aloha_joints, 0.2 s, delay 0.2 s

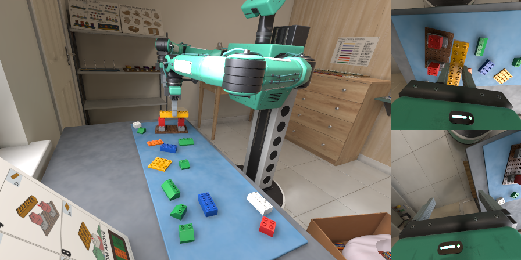R joints 100 67 -90 123 -82 96 -113, 464 -320 192, 0 -2 -100, 18 98 -2, 110. L joints 92 23 -92 106 91 -89 70, 512 19 126, 0 1 -100, 23 97 1, 30. Torso joints 514. Base. Camera 776 788 401, -40 -82 -40, -91 42 6
[1.602, 0.393, -1.600, 1.854, 1.591, -1.551, 1.224, 0.28, 1.748, 1.176, -1.574, 2.154, -1.437, 1.678, -1.973, 1.00, 0.514, 0.000, 0.000, 0.000]

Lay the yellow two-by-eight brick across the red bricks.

[1.594, 0.234, -1.610, 1.768, 1.579, -1.530, 1.262, 0.17, 1.749, 1.174, -1.573, 2.155, -1.436, 1.679, -1.971, 1.00, 0.513, 0.000, 0.000, 0.000]
